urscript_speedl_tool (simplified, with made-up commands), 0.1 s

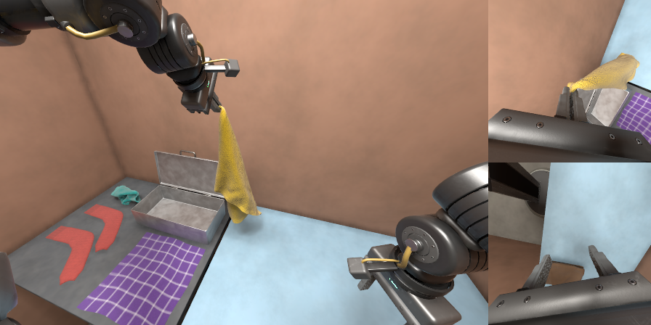R 263 416 146, 0 100 1, -15 -1 99, 71. L -76 118 495, 22 63 74, -18 77 -61, 3. Base. Head 17 32. Camera 1647, 0 52 86, 100 0 0

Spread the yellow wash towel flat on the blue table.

right: speedl(in_tool([0.000, 0.000, 0.000, 0.00, 0.00, 0.00]), a=5)
right: rq_move(91)
left: speedl(in_tool([0.000, 0.000, 0.000, 0.00, 0.00, 0.00]), a=5)
left: rq_move(242)
set_base([-0.037, 0.000, 0.00])
set_head([0.00, 0.00])
